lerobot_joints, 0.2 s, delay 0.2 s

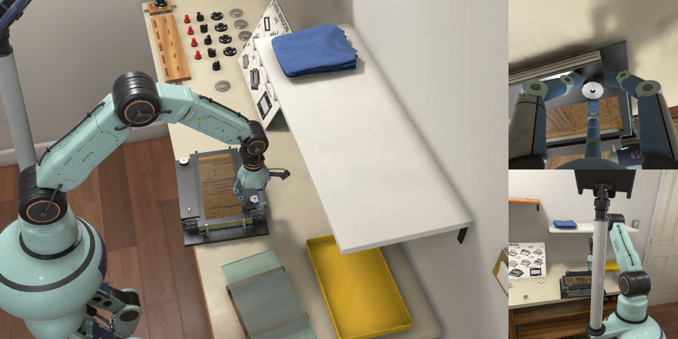R joints -2 36 90 0 46 143, 538 22 93, 0 0 -100, -77 -64 0, 36, tips 0 -26 146, 23 13 147, -22 13 147. Torso joints 284. Base. Camera 296 -1136 1491, 14 67 -73, 97 -24 -3
{"j1.pos": -2.3, "j2.pos": 36.2, "j3.pos": 90.1, "j4.pos": -0.4, "j5.pos": 46.5, "j6.pos": 142.7, "grip.pos": 25, "thumb_x.pos": 0.0, "thumb_y.pos": -26.1, "thumb_z.pos": 146.3, "index_x.pos": 22.6, "index_y.pos": 12.9, "index_z.pos": 146.6, "middle_x.pos": -22.5, "middle_y.pos": 13.2, "middle_z.pos": 146.5, "t1.pos": 283.9, "forward.pos": 0.0, "left.pos": 0.0, "turn_left.pos": 0.0}

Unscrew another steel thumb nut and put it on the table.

{"j1.pos": -2.3, "j2.pos": 36.2, "j3.pos": 90.1, "j4.pos": -0.3, "j5.pos": 46.4, "j6.pos": 164.8, "grip.pos": 26, "thumb_x.pos": 0.0, "thumb_y.pos": -25.9, "thumb_z.pos": 146.3, "index_x.pos": 22.7, "index_y.pos": 13.0, "index_z.pos": 146.6, "middle_x.pos": -22.0, "middle_y.pos": 13.0, "middle_z.pos": 146.5, "t1.pos": 284.0, "forward.pos": 0.0, "left.pos": 0.0, "turn_left.pos": 0.0}
